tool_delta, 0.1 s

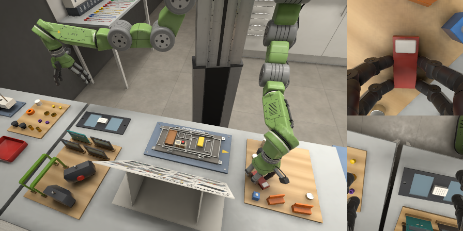R -545 572 779, 0 100 0, 100 0 -1, 126, tips 18 -74 147, 18 74 147, -18 74 147, -18 -74 147. L 293 749 330, 0 100 0, -94 0 -35, 28, tips 18 22 147, 18 -22 147, -18 -22 147, -18 22 147. Base. Camera 776, -5 74 67, 100 6 0

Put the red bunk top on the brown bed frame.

R500500500500500500500i500500500m500500500 L498503481500500500483t500489496i500513495m500513495r500486495 B500500500
